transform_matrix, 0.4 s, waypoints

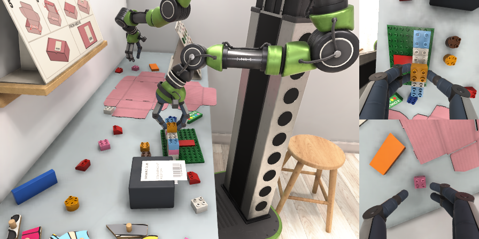R 287 -685 823, 0 0 -100, 71 71 0, 44, tips 0 -31 145, 12 30 146, -12 30 146. L 310 94 835, -3 0 -100, 97 -22 -3, 25, tips 0 21 144, 12 -22 146, -12 -21 146. Base. Camera 534 789 1281, -29 -81 -50, -95 32 3
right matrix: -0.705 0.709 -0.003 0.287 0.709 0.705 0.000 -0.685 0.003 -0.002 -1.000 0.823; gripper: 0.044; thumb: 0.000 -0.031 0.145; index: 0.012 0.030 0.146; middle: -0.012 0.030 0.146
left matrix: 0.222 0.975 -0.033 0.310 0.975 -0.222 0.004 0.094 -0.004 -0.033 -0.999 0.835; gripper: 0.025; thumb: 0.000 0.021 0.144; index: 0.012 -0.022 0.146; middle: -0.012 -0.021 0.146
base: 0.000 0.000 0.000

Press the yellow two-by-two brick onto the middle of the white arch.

right matrix: -0.705 0.709 -0.004 0.286 0.709 0.705 0.000 -0.685 0.003 -0.002 -1.000 0.824; index: 0.012 0.029 0.146
left matrix: 0.221 0.975 -0.033 0.309 0.975 -0.222 0.003 0.094 -0.004 -0.033 -0.999 0.820; gripper: 0.010; thumb: 0.000 -0.005 0.132; index: 0.012 -0.001 0.138; middle: -0.012 0.001 0.138
